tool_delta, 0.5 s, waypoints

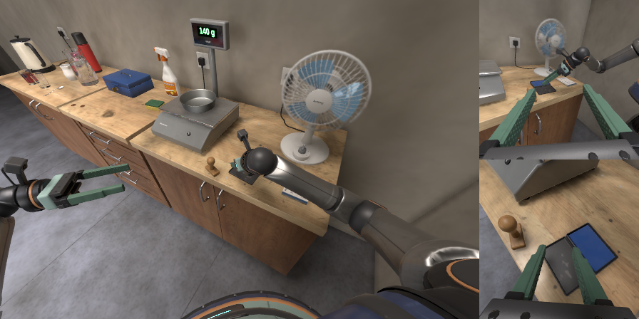R 2 475 446, -22 72 66, 94 -2 33, 45. L -289 342 272, 93 7 36, 37 -24 -90, 80. Camera 1412, 0 72 70, 100 0 0

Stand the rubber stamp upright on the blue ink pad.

R543418490499512502512 L500500500
